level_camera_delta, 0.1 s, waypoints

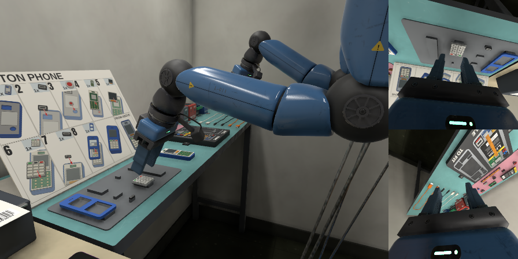R 163 123 991, -30 91 30, -89 -15 -44, 58. L -119 229 554, -38 91 18, -41 1 -91, 40. Base. Camera 284, 0 25 97, 100 -1 0

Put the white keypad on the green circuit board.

R499501500 L499505494500500500500 B500500500
